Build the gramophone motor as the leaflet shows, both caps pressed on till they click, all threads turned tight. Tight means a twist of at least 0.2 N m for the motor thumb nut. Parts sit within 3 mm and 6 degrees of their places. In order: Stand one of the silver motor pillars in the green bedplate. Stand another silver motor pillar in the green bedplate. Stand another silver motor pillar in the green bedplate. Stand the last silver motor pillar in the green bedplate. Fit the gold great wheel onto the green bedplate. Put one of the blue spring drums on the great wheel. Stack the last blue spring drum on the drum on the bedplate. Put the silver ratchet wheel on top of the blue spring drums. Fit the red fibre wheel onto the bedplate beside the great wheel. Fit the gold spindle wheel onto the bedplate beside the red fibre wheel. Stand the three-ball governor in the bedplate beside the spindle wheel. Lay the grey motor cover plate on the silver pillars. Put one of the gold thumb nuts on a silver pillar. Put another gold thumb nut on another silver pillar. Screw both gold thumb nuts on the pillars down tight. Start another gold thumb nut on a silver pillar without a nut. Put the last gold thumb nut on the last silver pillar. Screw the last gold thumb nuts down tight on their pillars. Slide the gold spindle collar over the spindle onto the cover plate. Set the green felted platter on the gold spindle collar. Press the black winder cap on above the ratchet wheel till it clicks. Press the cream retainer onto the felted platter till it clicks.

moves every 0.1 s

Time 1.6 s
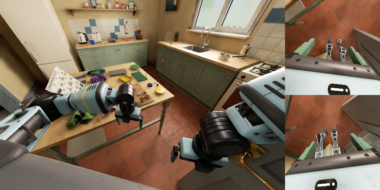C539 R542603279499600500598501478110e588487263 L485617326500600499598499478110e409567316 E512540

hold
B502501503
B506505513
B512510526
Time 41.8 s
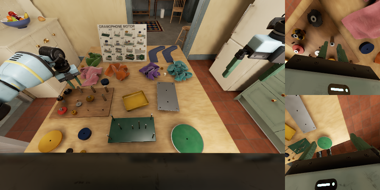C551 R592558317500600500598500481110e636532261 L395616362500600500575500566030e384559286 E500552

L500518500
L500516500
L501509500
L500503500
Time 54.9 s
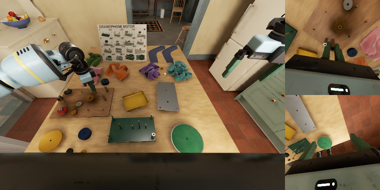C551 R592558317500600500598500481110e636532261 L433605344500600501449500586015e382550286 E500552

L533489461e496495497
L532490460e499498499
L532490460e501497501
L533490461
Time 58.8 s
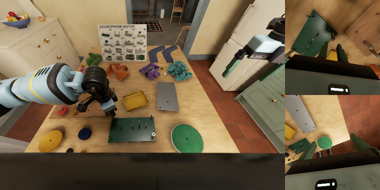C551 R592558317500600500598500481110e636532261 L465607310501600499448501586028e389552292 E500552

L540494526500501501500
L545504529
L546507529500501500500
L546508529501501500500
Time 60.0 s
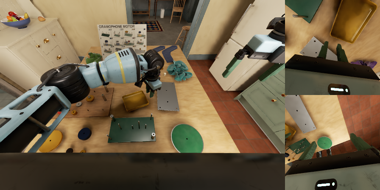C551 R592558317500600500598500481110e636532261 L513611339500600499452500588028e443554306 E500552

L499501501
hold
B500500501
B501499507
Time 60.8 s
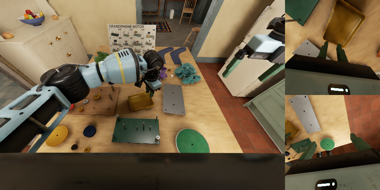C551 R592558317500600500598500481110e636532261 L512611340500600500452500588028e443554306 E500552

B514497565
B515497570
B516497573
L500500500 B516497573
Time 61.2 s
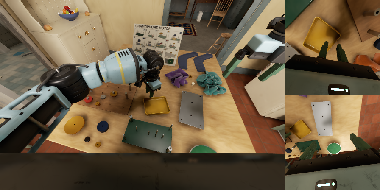C551 R592558317500600500598500481110e636532261 L512611340500600500452500588028e443554306 E500552

B515497569
B513497562
B512498554
B509498543
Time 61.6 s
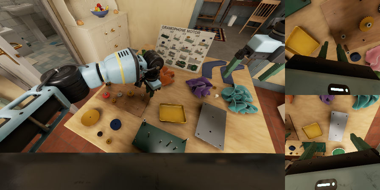C551 R592558317500600500598500481110e636532261 L512611339500600500452500588028e443554306 E500552

B506499530
B503499516
hold
hold
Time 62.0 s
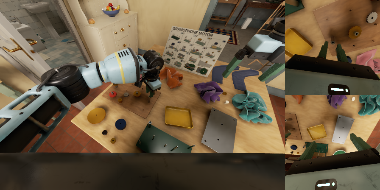C551 R592558317500600500598500481110e636532261 L513611339500600500452500588028e443554306 E500552

hold
hold
hold
L499508502
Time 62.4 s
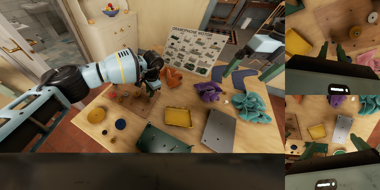C551 R592558317500600500598500481110e636532261 L512611339500600500452500588028e443554306 E500552

L499516503
L499520502
L499519501
L500518500
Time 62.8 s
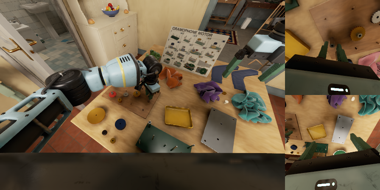C551 R592558317500600500598500481110e636532261 L512619340500600500452500588028e443557306 E500552

L500516500
L500510500
hold
hold
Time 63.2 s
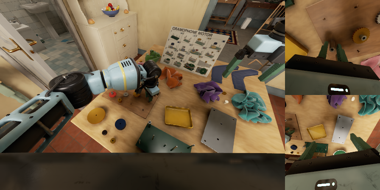C551 R592558317500600500598500481110e636532261 L512623340500600500452500588028e444560305 E500552

L500500500500499500494
hold
hold
hold
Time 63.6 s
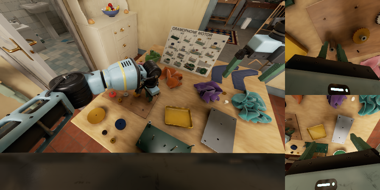C551 R592558317500600500598500481110e636532261 L512623340500600500451500587028e444560305 E500552

hold
hold
L500500500500500500494
hold
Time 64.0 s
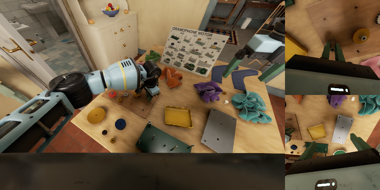C551 R592558317500600500598500481110e636532261 L512623340500600500451500587016e444560305 E500552

L500500500500500500494
hold
hold
hold
L500486500500500500495
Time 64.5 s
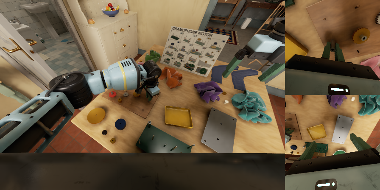C551 R592558317500600500598500481110e636532261 L512623340500600500451500587015e444560305 E500552

L499472497
L496464484
L493466468
L491474457
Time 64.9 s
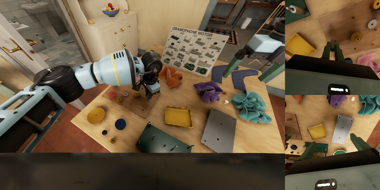C551 R592558317500600500598500481110e636532261 L510608331500600501451500587015e438554306 E500552

L490483450
L489488446
L488489446
L488489446500500500500
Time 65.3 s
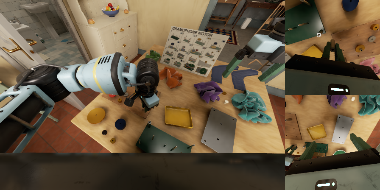C551 R592558317500600500598500481110e636532261 L505603308500600500451500587015e428552306 E500552

L489488445
L489488445
L489489447
L490490453
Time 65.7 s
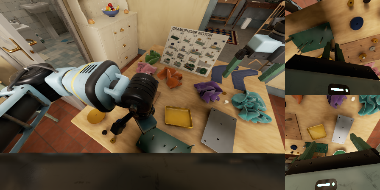C551 R592558317500600500598500481110e636532261 L499597285500600501451499587015e425552306 E500552

L492491460
L496495476
hold
hold
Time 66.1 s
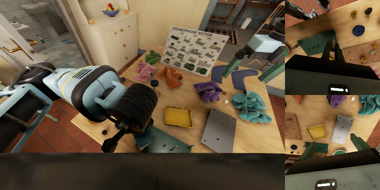C551 R592558317500600500598500481110e636532261 L498595277500600500451500587015e427551306 E500552

L500500500
L500502500
L500509500499500500500
L501517500
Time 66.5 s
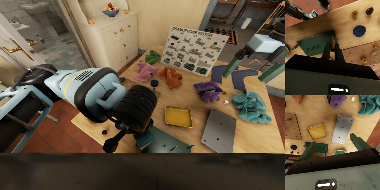C551 R592558317500600500598500481110e636532261 L498598277500600499451501587015e427552306 E500552

L501517500499500501500
L501513500
L500510499
L500509500
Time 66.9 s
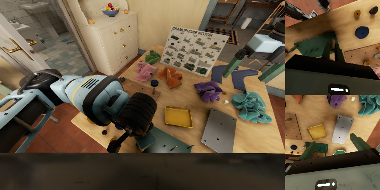C551 R592558317500600500598500481110e636532261 L498604277499600499451501587015e427556305 E500552

L500515500
L500522500
L500527500
L500528501e496512497
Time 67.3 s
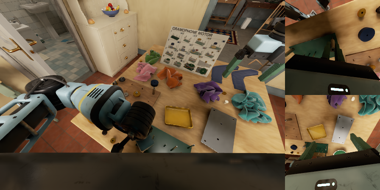C551 R592558317500600500598500481110e636532261 L498614277499600498451501587015e426561304 E500552

L500527500
L500523500
L500514500
hold
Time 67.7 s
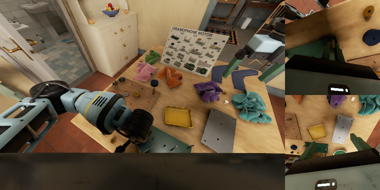C551 R592558317500600500598500481110e636532261 L498622277499600499451501587015e425566303 E500552

L500500500
hold
L500500500499500500513
hold
hold
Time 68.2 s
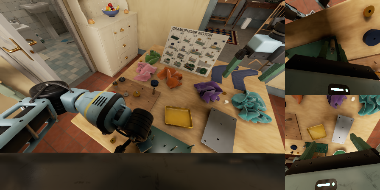C551 R592558317500600500598500481110e636532261 L498622277499600498451502587028e425566303 E500552

hold
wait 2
R497489502e497492504 L500488500
R492482505500500500489e493484507 L500474500e501492502
R479496511e489483513 L497463502e498478506
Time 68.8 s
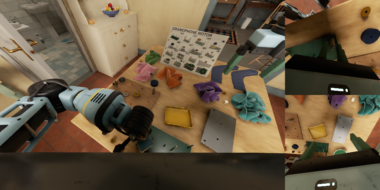C551 R590554318500600500598500481102e635529263 L498617277499600498451501587028e425564303 E500552

R468516518500500500488e485491521 L491461504500499500514e492474506
R463526521 L478474513501494500500
R463530520500500500491 L465493520500488500516
R463531520 L459505523500486500500
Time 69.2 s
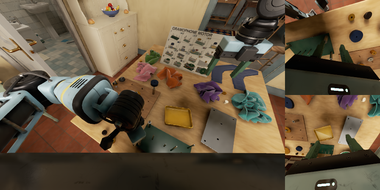C551 R576564327500600499598500481081e627527273 L489606282500600498443501582054e415556303 E500552

R463531520501500500492 L458511524500486500512
R464531520 L457513524500487500500
R465531520500500500491e474508525 L457512525501487500512
R464531520e472508524 L457512525501487500500
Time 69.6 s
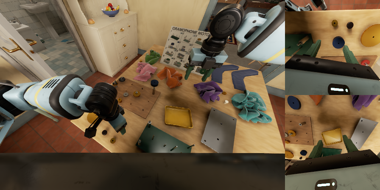C551 R560577336500600499598500481064e616531285 L471611293500600499428501569078e393557293 E500552

R464530520501500500491e470509523 L458512524500486500511
R464531519 L458512524500486501500
R464531520501500501491 L458512524501487501512
R464531520 L458512524501487500500
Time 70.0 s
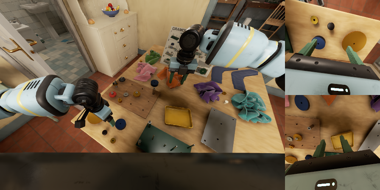C551 R544591345500600500598500481046e603537295 L452617304500600499415500553101e379557282 E500552

R464530520500500500491 L458512524501487500509
R464531520 L462511521500488500500e484495482
R465531520501500500493 L469509518500490500500
R468528518 L483504511
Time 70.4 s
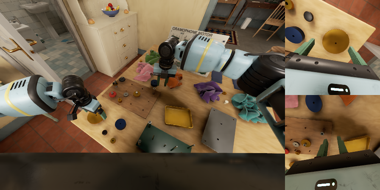C551 R530603352500600499598500481030e585544302 L438621313500600499408500538110e371556273 E500552

R473523515e465510507 L495501503
R484513509 L500500500
hold
hold
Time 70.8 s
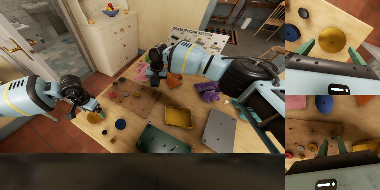C551 R521611358500600500598500481030e575547304 L435621315500600500407500536110e371556273 E500552

hold
hold
hold
R500507499 L500508501
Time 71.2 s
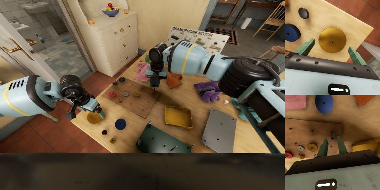C551 R521611358500600500598500481030e575547304 L435622315500600500407500536110e371556273 E500552

R500513498500499500500 L500515501
R500517498 L500518501
R499517500 L500515501
R499517500 L500510500
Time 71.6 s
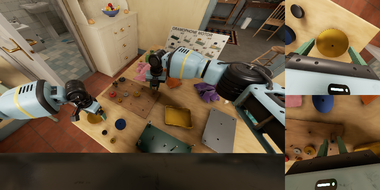C551 R521618357500600500598500481030e575551304 L435629315500600499407500536110e372559273 E500552

R500515500
R501509500
hold
R500500500
R500500500500500500494 L500500500500499500494
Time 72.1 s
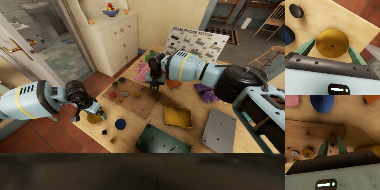C551 R521621357500600500598500481030e574553304 L435629315500600500407500536110e372559273 E500552

hold
R500500500500500500494 L500500500500500500494
R500500500500500500494
L500500500500500500494
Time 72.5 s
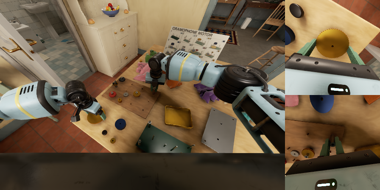C551 R521621357500600500598500481018e574553304 L435629315500600500407500535100e372559273 E500552

R500500500500500500494
hold
R500500500500500500495
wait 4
R500488499 L500486500
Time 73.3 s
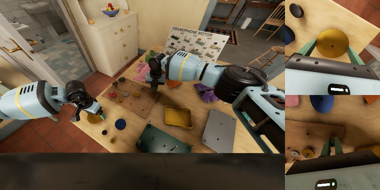C551 R521621357500600500598500481014e574553304 L435629315500600500406500535100e372559273 E500552

R500476497 L500470500
R501466489e514479499 L498455501
R503465477e522478497 L495451500501499500500
R505471465e528483495 L489457502501494500500
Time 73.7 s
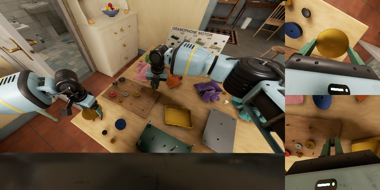C551 R521609352500600501598500482014e580546303 L433613315500600500406500535100e370553272 E500552

R506482455e531489493 L484469503500488500500
R506487452e531492491 L478477505499484500500
R506487452e527493491 L475480505500482500500
R506486452e523492491 L473480506500481500500
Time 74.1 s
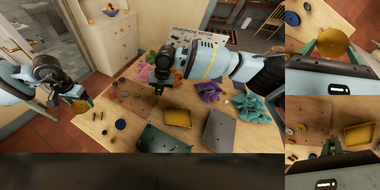C551 R523601332500600501598500482014e593541299 L425602317500600500401500513100e366548267 E500552

R506488451e522493491 L472482505500481500500
R506488451e518493492 L474482506500483500500
R506488451e515493493 L477485505500485500500
R506487452e514492493 L486489503500491500500
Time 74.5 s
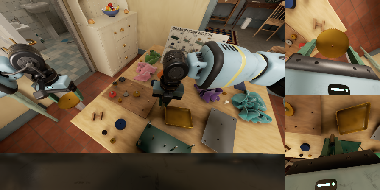C551 R526596311500600501598500482014e601538296 L413595320500600500401500487100e363545262 E500552

R506487452e511493494
R506488457e508493495
R505492466e505494497
R502495480
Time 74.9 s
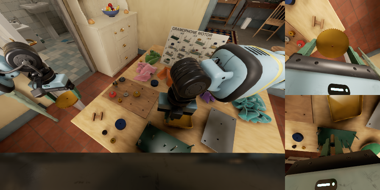C551 R528591293500600500598500482014e605535294 L412594320500600500401500484100e363545262 E500552

hold
hold
hold
B500500499
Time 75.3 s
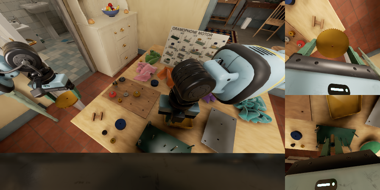C551 R528591291500600500598499482014e605534293 L412594320500600500401500485100e363545261 E500552

B500501492
B501503480
B502506465
B503508452
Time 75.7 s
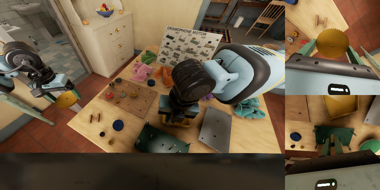C551 R528591291500600500598500482014e605535294 L412594320500600500401500485100e362545262 E500552

B503509441
B504510434
B504510429
B505511427
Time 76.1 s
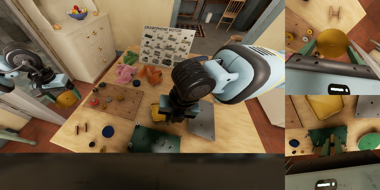C551 R528591291500600500598500482014e605535293 L412594320500600500401500485100e363545262 E500552

B504511429
B504510434
L500498499501499500500 B504509441
B503507451
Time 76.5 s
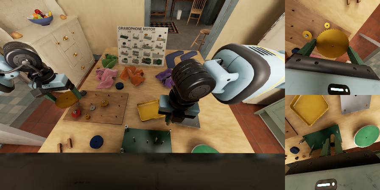C551 R528591291500600500598500482014e605535294 L412594320500600500401500484100e363545261 E500552

L500499500500500500500 B502505464
B501503478
hold
hold
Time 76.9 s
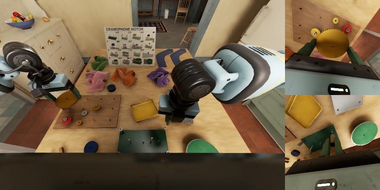C551 R528591291500600500598500482014e605535293 L412594320500600500401500484100e363545261 E500552

hold
hold
L500498500
hold
hold
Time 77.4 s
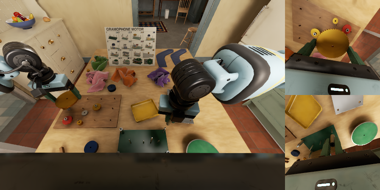C551 R528591291500600500598500482014e605535293 L412594320500600500401500484100e363545261 E500552

R499508500
R497514500
R497511500
hold
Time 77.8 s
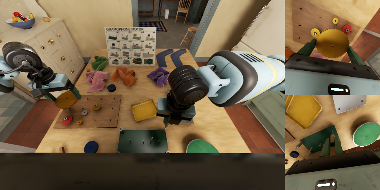C551 R527595291501600500598499482014e604537294 L412594320500600500401500484100e363545261 E500552

hold
hold
hold
R501508499500500501500
R501516499500500502500
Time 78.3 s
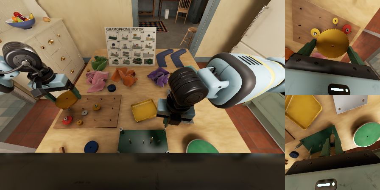C551 R527597291500600500598500482014e604538294 L412594320500600500401500484100e363545261 E500552

R501516499
R501512499
R501509499
R500509499
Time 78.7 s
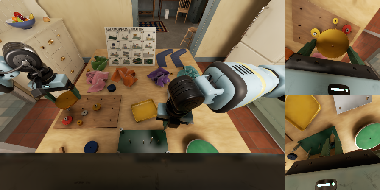C551 R527603291499600500598501482014e605542294 L412594320500600500401500484100e363545261 E500552

R500515500
R500522500
R500527499
R500528499e499514500
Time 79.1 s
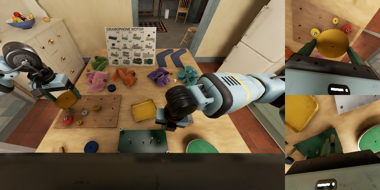C551 R527613291499600500598501481014e605548294 L412594320500600500401500484100e362545261 E500552

R500526500e499511500
R500522500
R501513500
R500505499
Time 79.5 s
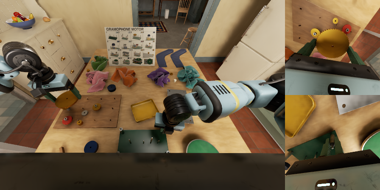C551 R527621291499600500598501481014e604552294 L412594320500600500401500484100e362545261 E500552

hold
hold
R501499500500500500514
hold
